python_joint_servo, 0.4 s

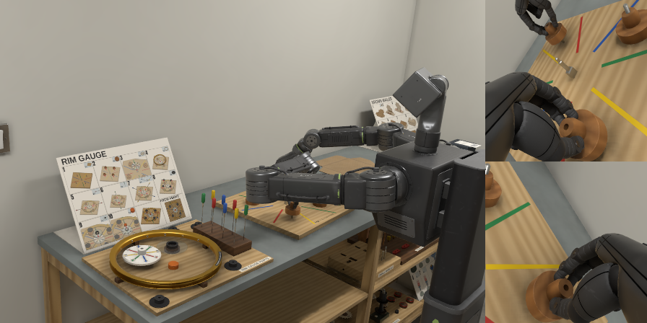R joints 90 34 -102 64 96 -41 0, 687 -177 77, 1 2 -100, 87 49 2, 16, tips 11 25 104, 20 53 105, 5 54 105, -8 36 47, -18 35 43. L joints 82 30 -92 113 49 -66 61, 494 -7 77, 1 0 -100, -87 50 -1, 16, tips 12 -24 104, 20 -53 105, 5 -53 105, -9 -36 47, -18 -35 42. Torso joints 711. Base. Camera -548 1395 787, 65 -70 -31, -72 -69 7
right.servo_j([1.570, 0.590, -1.776, 1.122, 1.670, -0.716, 0.006])
right.gripper.move(0.016)
right.move_thumb(0.011, 0.025, 0.104)
right.move_index(0.020, 0.053, 0.105)
right.move_middle(0.005, 0.054, 0.105)
right.move_ring(-0.008, 0.036, 0.047)
right.move_little(-0.018, 0.035, 0.043)
left.servo_j([1.431, 0.524, -1.602, 1.968, 0.853, -1.157, 1.058])
left.gripper.move(0.016)
left.move_thumb(0.012, -0.024, 0.104)
left.move_index(0.020, -0.053, 0.105)
left.move_middle(0.005, -0.053, 0.105)
left.move_ring(-0.009, -0.036, 0.047)
left.move_little(-0.018, -0.035, 0.042)
torso.move(0.711)
base.move(0.000, 0.000, 0.000)

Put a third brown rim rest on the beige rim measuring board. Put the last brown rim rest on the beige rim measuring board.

right.servo_j([1.543, 0.585, -1.775, 1.109, 1.663, -0.696, -0.001])
right.gripper.move(0.001)
right.move_thumb(0.014, 0.040, 0.099)
right.move_index(0.019, 0.045, 0.102)
right.move_middle(0.005, 0.048, 0.103)
right.move_ring(-0.008, 0.035, 0.048)
left.servo_j([1.405, 0.520, -1.615, 1.958, 0.819, -1.142, 1.065])
left.gripper.move(0.002)
left.move_thumb(0.013, -0.039, 0.099)
left.move_index(0.019, -0.045, 0.103)
left.move_middle(0.005, -0.045, 0.102)
left.move_little(-0.018, -0.035, 0.043)
